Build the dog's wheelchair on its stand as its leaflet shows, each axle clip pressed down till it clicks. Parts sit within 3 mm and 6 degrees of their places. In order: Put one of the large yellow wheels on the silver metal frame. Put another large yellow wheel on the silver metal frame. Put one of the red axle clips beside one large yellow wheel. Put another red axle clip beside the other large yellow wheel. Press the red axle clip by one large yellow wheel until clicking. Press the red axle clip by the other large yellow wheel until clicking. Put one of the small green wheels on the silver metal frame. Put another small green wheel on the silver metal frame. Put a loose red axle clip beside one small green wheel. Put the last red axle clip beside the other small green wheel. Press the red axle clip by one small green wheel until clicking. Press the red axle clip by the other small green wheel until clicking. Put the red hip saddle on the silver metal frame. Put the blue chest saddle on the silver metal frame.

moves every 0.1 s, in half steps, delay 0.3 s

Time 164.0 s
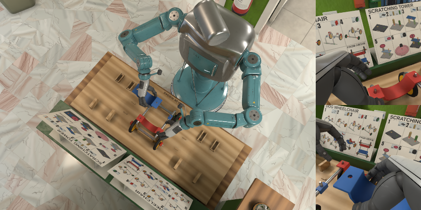C571 R497898389545584469442500419054t515511624i521580625m504580625e461895481 L513897350454583532558501581057t515489624i521417625m504417625e622872359

R539508471 L583490469e572494513
R527508480t500527495i500483497 L563492475
R517506487 L543494482
R509504494 L524498491
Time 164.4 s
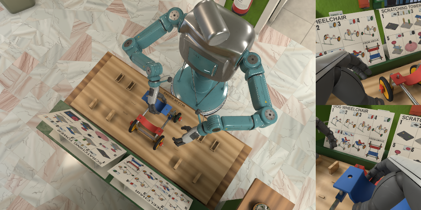C571 R509899380545584469442501419054t515511624i521580625m504580625e467896468 L534894342454583532558501581057t515489624i521417625m504417625e641873360

hold
hold
hold
L500500500
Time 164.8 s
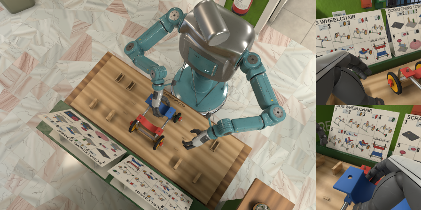C571 R514900377545584469442501419054t514511624i521580625m504580625e470897464 L544893338454583532558501581057t515489624i521417625m504417625e649872362

R500500500
R500508500
R500518500500502500500
R501532498
R502540497500502497500
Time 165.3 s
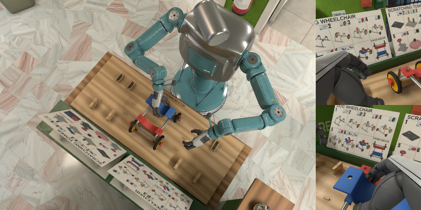C571 R514901377545584469442501419054t514511624i521579625m504580625e470897464 L544893338454583533558500581057t515489624i521417625m504417625e649872362

R501538498e502518514
R500532500500502500500t503528495e500512513
R500524500e500510510
R500520500
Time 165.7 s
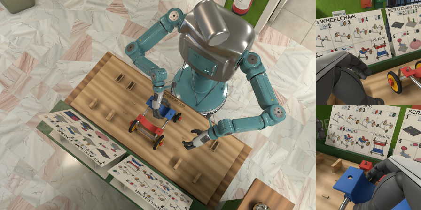C571 R514907376546583468441502420054t514511624i521579625m504580625e471901466 L544893338454583532558500581057t515489624i521417625m504417625e649872362

R498514499
R500510500
R500512500
R500514500
